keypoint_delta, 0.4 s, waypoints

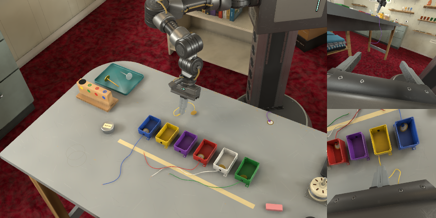R -20 1141 1037, -22 91 -34, -84 1 55, 0. L 674 1317 1088, -99 13 7, 7 3 100, 110. Camera 2062, -6 73 68, 100 8 0

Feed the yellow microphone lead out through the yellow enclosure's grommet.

R482499482507506512506506511 L500500500
